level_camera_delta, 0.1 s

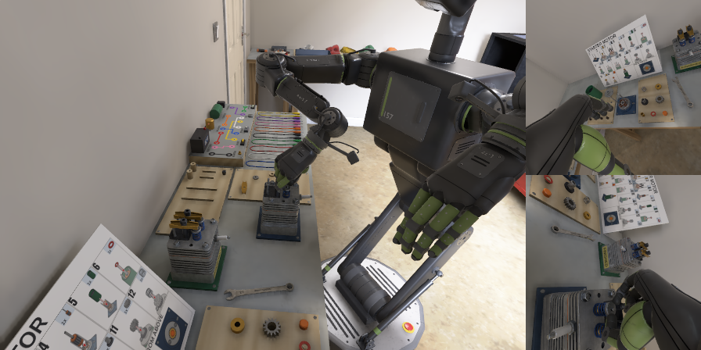R 72 509 687, -27 93 25, -71 -1 -71, 8, tips 17 31 107, 18 62 108, 6 45 63, -10 43 56, -22 41 51. L 258 313 328, 0 100 0, 90 0 43, 96, tips 15 12 123, 21 -106 124, 4 -106 125, -13 -107 122, -28 -104 102. Base. Camera 652, 1 56 83, 100 -2 0

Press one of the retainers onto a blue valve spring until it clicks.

R501500500500500500492t501505497i501492496m500500500r500500500l501499501 L501499500 B500500500
